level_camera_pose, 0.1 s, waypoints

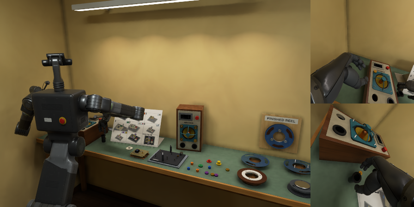R -454 743 1869, 1 100 0, -59 0 81, 56, tips 15 11 124, 24 81 125, 6 82 125, -10 40 66, -22 39 60. L -793 494 1925, 70 71 9, 13 0 -99, 28, tips 15 -25 124, 24 -69 125, 7 -69 125, -10 -40 66, -21 -39 60. Base. Camera 836, -1 26 96, 100 2 0
R387686717501600500441500581056t500500500i500500500m500500500r500500500l500500500 L302624731570571509513500401028t500500500i500500500m500500500r500500500l500500500 B500500500

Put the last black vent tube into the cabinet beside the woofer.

R387695717502600501442500582055m500499500r500500498
